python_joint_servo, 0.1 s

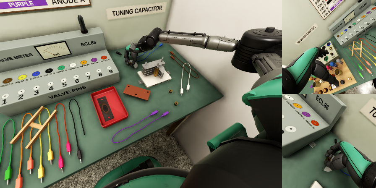R joints 85 58 -93 87 77 -36 19, 612 -251 818, 0 11 -99, 95 30 3, 13, tips 15 33 125, 24 60 126, 6 62 126, -10 40 66, -21 39 60. L joints 85 127 -52 140 105 -65 20, 320 378 1071, 0 0 -100, -100 0 0, 96, tips 15 12 123, 21 -106 124, 4 -106 125, -13 -107 122, -28 -104 102. Torso joints 221. Base. Head -28 47. Camera 134 -37 1261, 49 -32 -81, -46 -89 7
right.servo_j([1.491, 1.007, -1.629, 1.520, 1.350, -0.631, 0.327])
right.gripper.move(0.013)
right.move_thumb(0.015, 0.033, 0.125)
right.move_index(0.024, 0.060, 0.126)
right.move_middle(0.006, 0.062, 0.126)
right.move_ring(-0.010, 0.040, 0.066)
right.move_little(-0.021, 0.039, 0.060)
left.servo_j([1.485, 2.225, -0.899, 2.447, 1.832, -1.142, 0.343])
left.gripper.move(0.096)
left.move_thumb(0.015, 0.012, 0.123)
left.move_index(0.021, -0.106, 0.124)
left.move_middle(0.004, -0.106, 0.125)
left.move_ring(-0.013, -0.107, 0.122)
left.move_little(-0.028, -0.104, 0.102)
torso.move(0.221)
base.move(0.000, 0.000, 0.000)
head.move(-0.481, 0.820)

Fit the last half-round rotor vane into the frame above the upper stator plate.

right.servo_j([1.488, 1.005, -1.628, 1.516, 1.360, -0.627, 0.313])
right.gripper.move(0.003)
right.move_thumb(0.015, 0.038, 0.124)
right.move_index(0.024, 0.053, 0.125)
right.move_middle(0.006, 0.057, 0.125)
